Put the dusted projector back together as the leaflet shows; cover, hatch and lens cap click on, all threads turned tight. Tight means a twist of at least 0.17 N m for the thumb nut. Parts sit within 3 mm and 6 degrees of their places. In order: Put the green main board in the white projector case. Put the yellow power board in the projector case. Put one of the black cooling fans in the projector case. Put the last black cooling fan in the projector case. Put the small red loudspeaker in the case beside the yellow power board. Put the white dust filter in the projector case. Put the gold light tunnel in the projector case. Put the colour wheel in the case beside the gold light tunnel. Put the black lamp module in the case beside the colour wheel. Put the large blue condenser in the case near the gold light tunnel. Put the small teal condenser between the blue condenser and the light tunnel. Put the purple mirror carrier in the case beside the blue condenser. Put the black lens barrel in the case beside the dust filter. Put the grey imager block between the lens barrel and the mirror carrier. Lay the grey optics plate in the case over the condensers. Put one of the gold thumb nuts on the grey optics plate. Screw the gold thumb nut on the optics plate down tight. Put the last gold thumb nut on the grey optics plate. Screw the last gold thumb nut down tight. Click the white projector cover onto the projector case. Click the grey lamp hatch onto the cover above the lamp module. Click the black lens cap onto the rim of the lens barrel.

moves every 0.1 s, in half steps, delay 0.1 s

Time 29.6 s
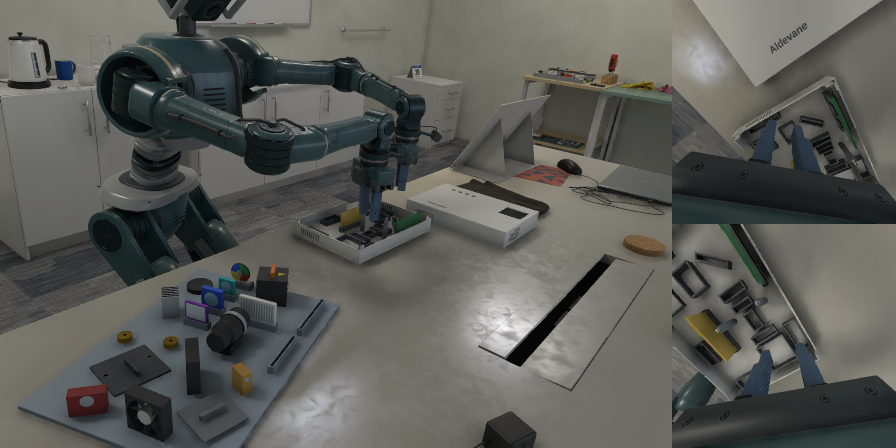C523 R529616539501600500545499411034e475564490 L551615590500600500505500400023e513552656

R498500369499542502500 L446500389
R490500370499542502500 L446500389e514500414
R486500370500542500500 L448500389e509498411
R479500371500542500500 L450500390e503500409
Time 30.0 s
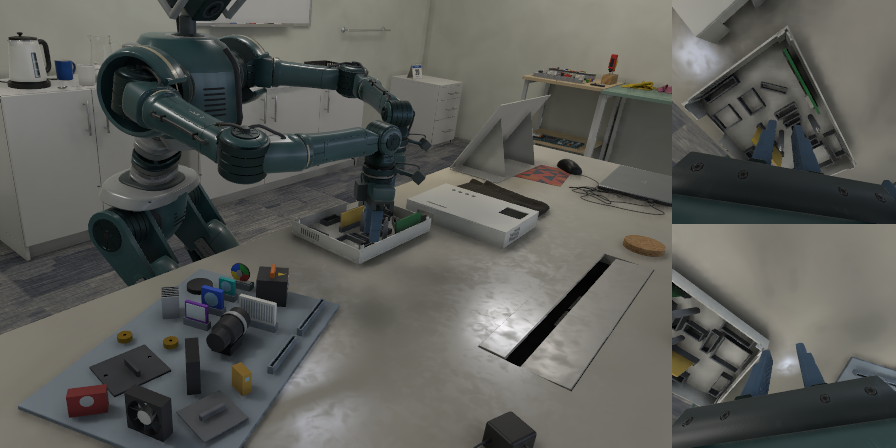C523 R529616511500600500516499401034e465563474 L540615567500600500505500400023e516553640

R469500373500544500500 L448500389e498502402
R462500374500544500500 L448500389e490502403
R457500376500542500500 L448500389e482506401
R450500380499542502500 L448500389e474506395
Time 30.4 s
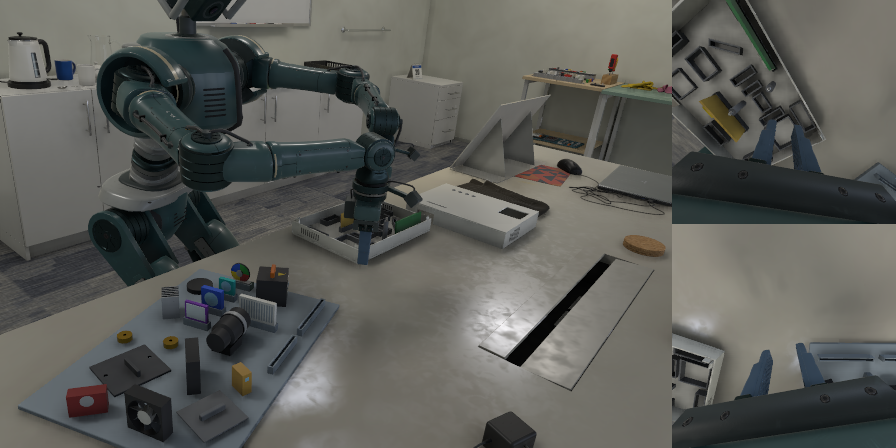C523 R522616485501600500485500401034e452563461 L530615543500600500505500400023e516553620

R442500382499544502500 L448500389e465504395
R434500385500544500500 L453502403e463500405
R428498389500544500500 L461500422e464502426
R423498395500544500500 L479498455
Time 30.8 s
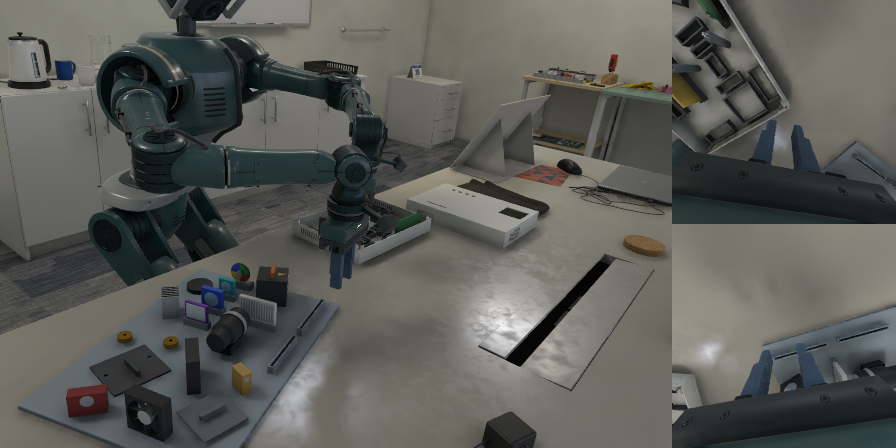C523 R510616460501600500454501411034e437561452 L519615522500600500505500400023e509554598

R420498398500544500500 L492498483
R413502404499542502500
R406500408499544502500
R400500416500544500500
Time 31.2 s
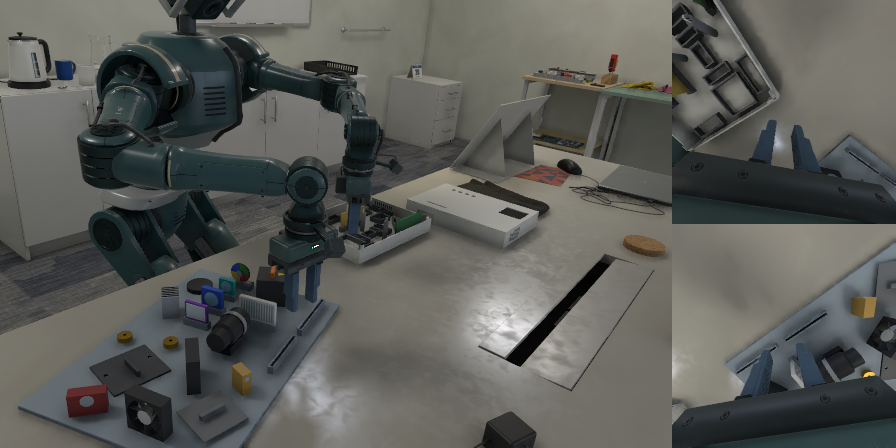C523 R493616439500600500429500430034e419559446 L518615518500600500505500400023e506554592

R396500420500544500500
R391500427500544500500 L500500500
R390498433500544500500
R402498445500538500500
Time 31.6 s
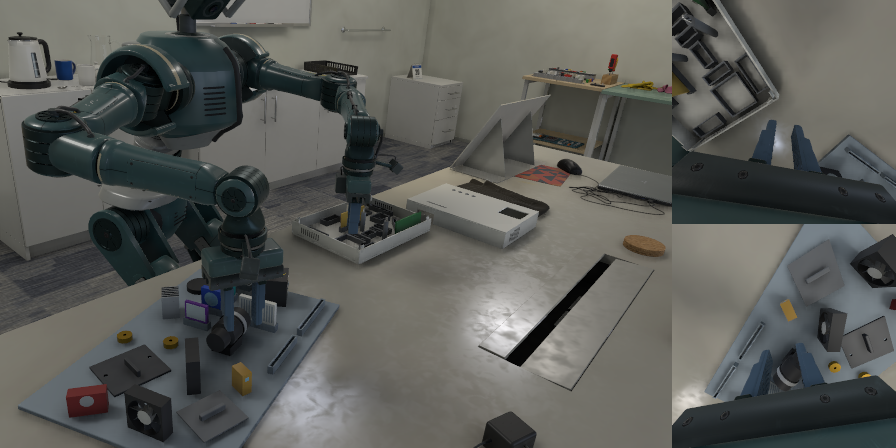C523 R470616422501600500410501456034e401555444 L518615518500600500505500400023e507554593

R421500456499530502500
R451500473499518502500
R481500489500508500500
R498500499
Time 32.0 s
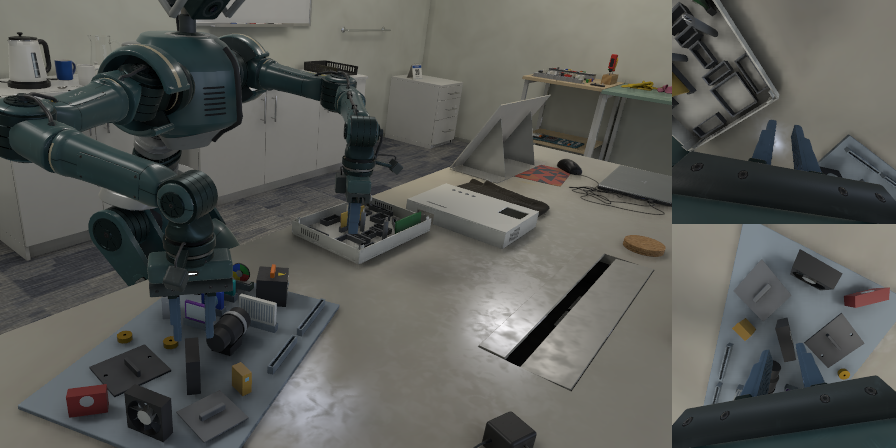C523 R456616414501600500404501474034e388551446 L518615518500600500505500400023e507554593

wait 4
R502500501
hold
hold
hold
R497518501
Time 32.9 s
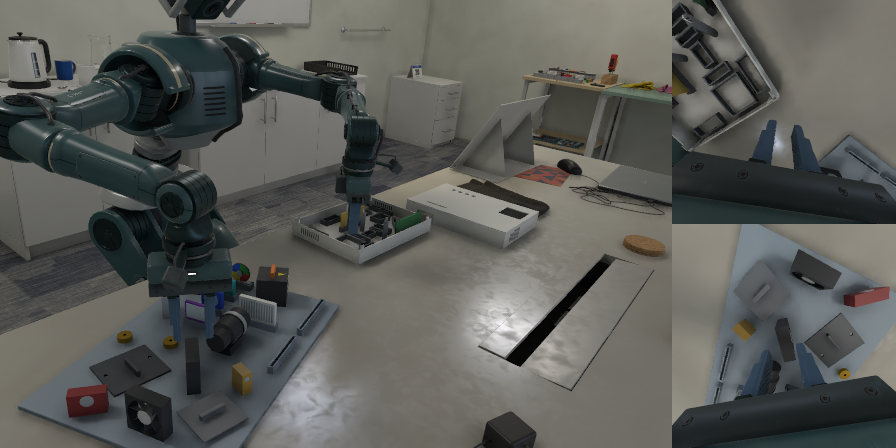C523 R457616414501600500403501474034e388550446 L518615518500600500505500400023e507554593

R496538500497498501500
R496554500
R498552499498500499500
R500534500
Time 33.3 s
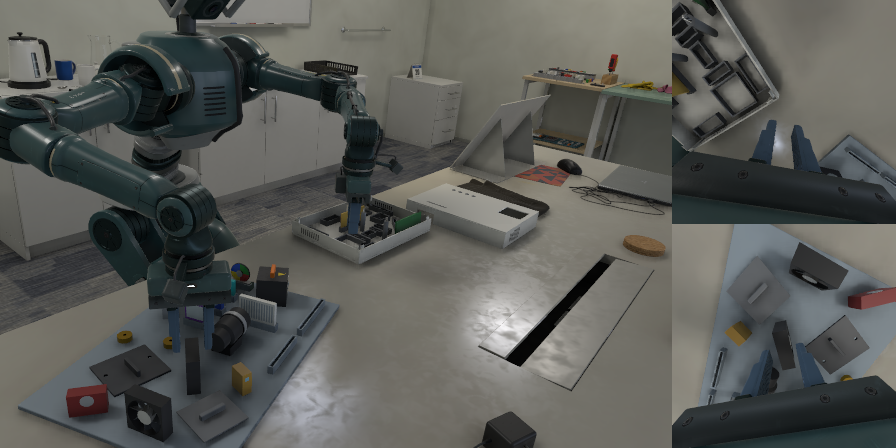C523 R456623414500600499404500473034e389551446 L518615518500600500505500400023e507554593

hold
hold
R498500499500500500496
hold
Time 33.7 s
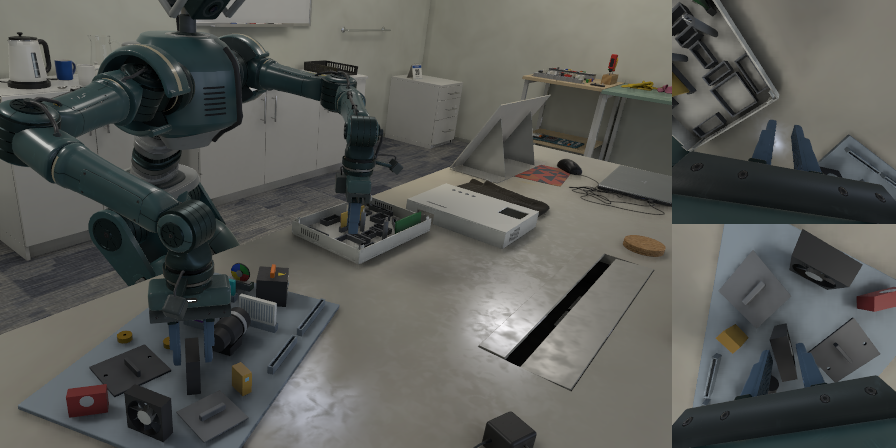C523 R456627414501600498404500474034e389552446 L518615518500600500505500400023e507554593

R500500500
R500500500500500500496
hold
R500500500500500500496
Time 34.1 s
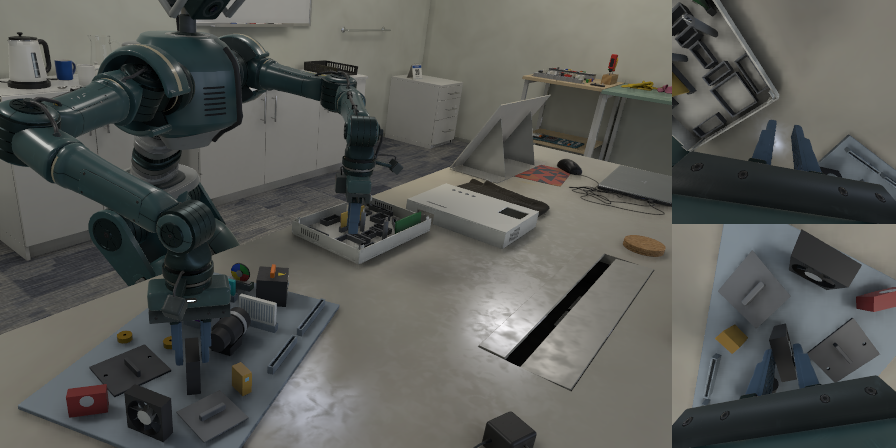C523 R456627414501600498404500474026e389552446 L518615518500600500505500400023e507554593

hold
R500500500500500500496
hold
R500500500500500500496
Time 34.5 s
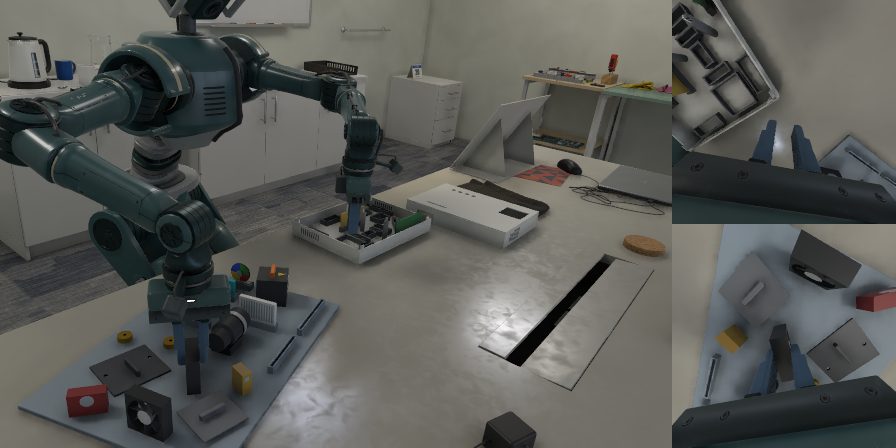C523 R456627414501600498404500474020e389552446 L518615518500600500505500400023e507554593

hold
R500500500500500500496
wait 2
R500452500 L515500549
R505408504 L529500598
R528404524500496500500 L538498626e549492627
R557434544499492502500 L534498624e536492621
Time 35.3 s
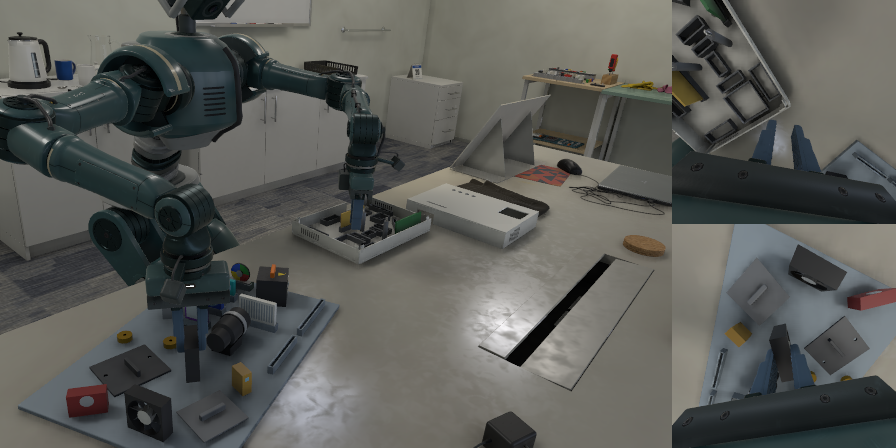C523 R456618414501600499404501474019e388550446 L520615527500600500505500400023e511554603

R580464560501490503500 L535500623e525494622
R592482572502490501500 L534502624e515498615
R594494582500488500500 L534500624e505490617
R587500587500488500500e572514496 L533500622
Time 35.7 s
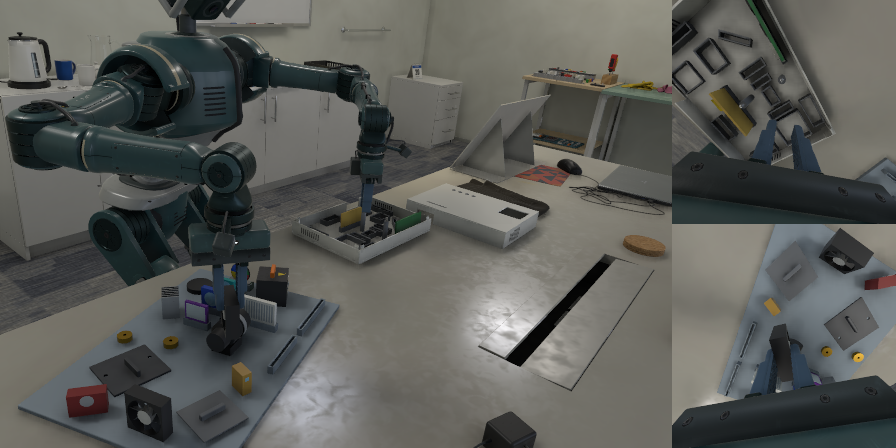C523 R471608426500600499405500468019e397553444 L528615553500600500505499400023e517553628

R583498592501488498500 L534498620
R581498595501488498500 L535498623
R572502600500486500500 L535500623
R567502602500486500500 L533500617
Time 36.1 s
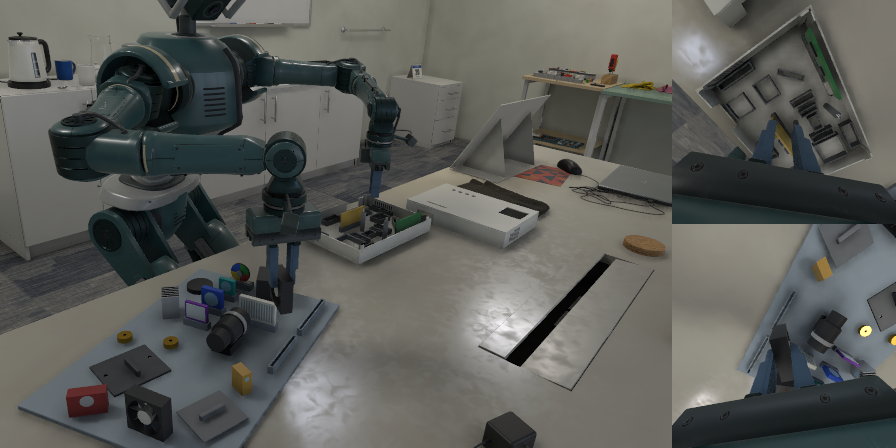C523 R489608445501600499409500459019e413556445 L535614579500600499505499400023e514551651

R558504607502488501500 L528500601
R554508611503488499500 L523500579
R544510613501488498500 L513500544
R538512617500486500500
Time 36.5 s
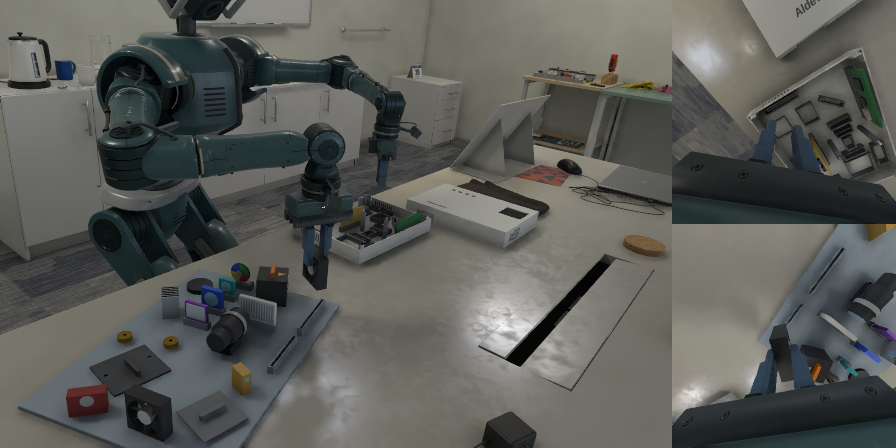C523 R501609468501600499413500451019e428560448 L541614600500600500505500400023e507552668

R531510618500488500500
R525510620502488501500 L501500498
R518510621502486501500
R511512622502486501500e566510544
